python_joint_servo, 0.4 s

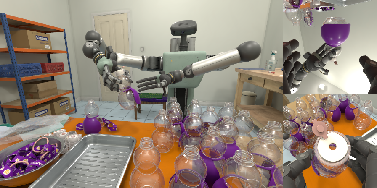R joints 105 57 -85 73 -68 41 154, 667 -277 963, 31 74 -59, 88 -46 -13, 56, tips 0 -36 144, 23 31 146, 0 37 146, -23 31 146. L joints 103 12 -110 120 0 -68 13, 539 -193 925, 79 -60 -10, 61 78 14, 110, tips 0 65 144, 23 -63 146, 0 -63 147, -23 -63 147. Torso joints 496. Camera 1229 -74 1061, -95 -21 -25, -21 98 -2
right.servo_j([1.825, 0.987, -1.475, 1.272, -1.179, 0.712, 2.693])
right.gripper.move(0.056)
right.move_thumb(0.000, -0.036, 0.144)
right.move_index(0.023, 0.031, 0.146)
right.move_middle(0.000, 0.037, 0.146)
right.move_ring(-0.023, 0.031, 0.146)
left.servo_j([1.800, 0.211, -1.924, 2.100, -0.002, -1.184, 0.225])
left.gripper.move(0.110)
left.move_thumb(0.000, 0.065, 0.144)
left.move_index(0.023, -0.063, 0.146)
left.move_middle(0.000, -0.063, 0.147)
left.move_ring(-0.023, -0.063, 0.147)
torso.move(0.496)

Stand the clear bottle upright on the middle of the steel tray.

right.servo_j([1.801, 0.846, -1.529, 1.119, -1.065, 0.394, 2.827])
right.gripper.move(0.041)
right.move_thumb(0.000, -0.014, 0.139)
right.move_index(0.023, 0.018, 0.144)
right.move_middle(0.000, 0.025, 0.145)
right.move_ring(-0.023, 0.019, 0.144)
left.servo_j([1.869, 0.241, -1.995, 2.266, 0.050, -1.300, 0.249])
left.move_thumb(0.000, 0.066, 0.144)
left.move_ring(-0.023, -0.063, 0.146)
